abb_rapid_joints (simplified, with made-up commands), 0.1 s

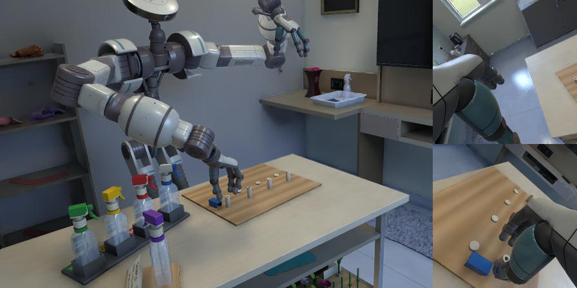R joints 113 48 -120 90 134 -46 -77, 687 -206 61, 0 0 -100, -3 100 0, 44, tips 22 26 153, 34 90 154, 9 90 154. L joints 77 70 -20 128 77 -103 43, 544 365 468, 0 0 -100, -100 0 0, 119, tips 21 14 152, 30 -130 154, 6 -130 154. Torso joints 509. Base. Camera 1637 -1059 656, -72 63 -31, 68 73 -9
T_ROB_R: MoveAbsJ [112.8,48.4,-119.9,90.1,133.9,-45.8,-76.6], v10, fine, tool0;
T_ROB_R: g_MoveTo 44.2;
T_ROB_R: Set_thumb [21.6,25.6,153.4];
T_ROB_R: Set_index [33.5,90.4,154.4];
T_ROB_R: Set_middle [8.8,90.0,154.1];
T_ROB_L: MoveAbsJ [77.1,70.4,-20.4,127.8,76.7,-102.6,43.4], v10, fine, tool0;
T_ROB_L: g_MoveTo 119.0;
T_ROB_L: Set_thumb [21.5,13.7,151.9];
T_ROB_L: Set_index [29.9,-129.7,153.6];
T_ROB_L: Set_middle [5.8,-130.2,154.5];
Set_torso [508.7];
Set_base [0.0,0.0,0.0];

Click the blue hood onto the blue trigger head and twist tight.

T_ROB_R: MoveAbsJ [113.2,50.9,-120.4,92.1,133.2,-45.9,-77.0], v150, fine, tool0;
T_ROB_R: Set_thumb [21.7,25.3,153.4];
T_ROB_R: Set_index [33.5,90.0,154.4];
T_ROB_R: Set_middle [8.8,90.6,154.2];
T_ROB_L: MoveAbsJ [77.2,70.4,-20.4,127.9,76.7,-102.7,43.5], v10, fine, tool0;
